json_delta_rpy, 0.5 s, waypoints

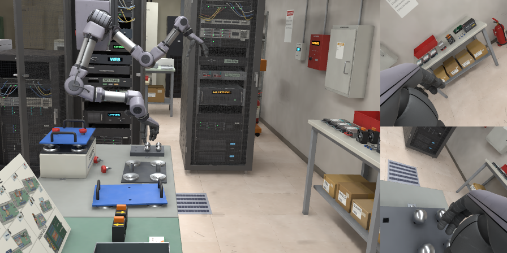R 290 -258 85, 0 0 -100, 69 72 0, 38, tips 15 20 124, 23 72 125, 5 73 125, -11 40 66, -27 37 60. L 604 168 506, 0 0 -100, -100 0 0, 96, tips 15 12 123, 26 -105 124, 5 -106 125, -16 -106 122, -40 -102 103. Base. Camera 185 -2383 668, 15 96 -23, 99 -14 4

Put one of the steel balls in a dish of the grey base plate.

{"right": {"position": {"x": -1.7, "y": -1.1, "z": -12.2}, "rotation": {"roll": 0.0, "pitch": 0.1, "yaw": 0.0}, "grip": 0.41, "thumb": {"thumb_x": -0.9, "thumb_y": -0.6, "thumb_z": 0.3}, "index": {"index_x": 0.0, "index_y": 1.2, "index_z": 0.0}, "middle": {"middle_x": 0.0, "middle_y": 0.6, "middle_z": 1.0}, "ring": {"ring_x": 0.0, "ring_y": 0.0, "ring_z": 0.8}, "little": {"little_x": 0.2, "little_y": 0.0, "little_z": -0.9}}, "left": {"position": {"x": 0.1, "y": -0.1, "z": 0.0}}}
